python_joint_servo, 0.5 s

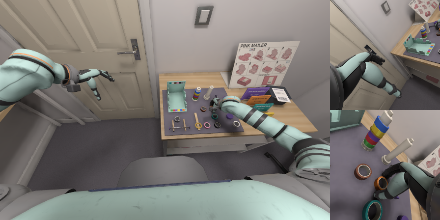R joints 21 57 -39 99 42 -64 75, 474 -343 825, 0 0 -100, 98 -18 0, 47, tips 13 10 105, 20 69 105, 5 69 105. L joints 36 77 -23 130 91 -74 61, 424 220 1098, 3 -19 -98, -93 36 -10, 81, tips 13 10 103, 18 -89 104, 3 -90 105. Torso joints 318. Base. Camera 93 -4 1434, 53 -3 -84, -6 -100 0
right.servo_j([0.367, 0.992, -0.676, 1.725, 0.739, -1.125, 1.314])
right.gripper.move(0.047)
right.move_thumb(0.013, 0.010, 0.105)
right.move_index(0.020, 0.069, 0.105)
right.move_middle(0.005, 0.069, 0.105)
left.servo_j([0.633, 1.344, -0.393, 2.272, 1.596, -1.290, 1.069])
left.gripper.move(0.081)
left.move_thumb(0.013, 0.010, 0.103)
left.move_index(0.018, -0.089, 0.104)
left.move_middle(0.003, -0.090, 0.105)
torso.move(0.318)
base.move(0.000, 0.000, 0.000)

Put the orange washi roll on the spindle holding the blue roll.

right.servo_j([0.369, 0.992, -0.675, 1.726, 0.741, -1.128, 1.314])
right.gripper.move(0.030)
right.move_thumb(0.013, 0.018, 0.105)
right.move_index(0.020, 0.058, 0.106)
right.move_middle(0.005, 0.060, 0.106)
